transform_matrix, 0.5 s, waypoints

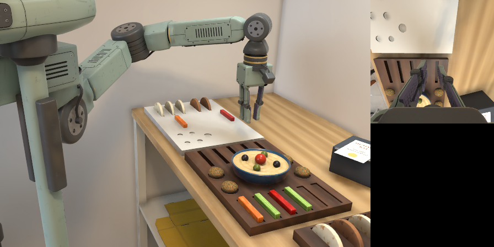R 706 -239 110, 0 0 -100, 85 -52 0, 24. Base. Camera -270 -729 517, 74 55 -38, 60 -80 2
matrix: 0.519 0.855 -0.002 0.706 0.855 -0.519 -0.004 -0.239 -0.004 0.000 -1.000 0.110; gripper: 0.024
base: 0.000 0.000 0.000

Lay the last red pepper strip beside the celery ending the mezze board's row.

matrix: 0.518 0.855 0.001 0.831 0.855 -0.518 0.000 -0.097 0.000 0.001 -1.000 0.087
